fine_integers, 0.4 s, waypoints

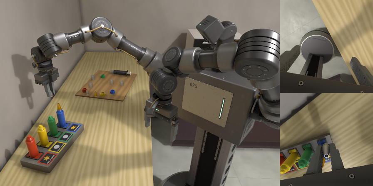R 517 -630 198, 1 0 -100, -93 -37 0, 17. L 384 -46 214, 0 0 -100, 0 -100 0, 110. Base. Camera 913 337 742, -64 -59 -49, -68 73 1
51745,-62978,19782,-25956,17669,-84,1662,38408,-4592,21406,-31393,-2,4,11000,0,0,0

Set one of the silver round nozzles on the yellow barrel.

51863,-62804,19815,-25984,17682,-100,0,38417,-4387,21426,-31412,-1,4,11000,12,0,1888
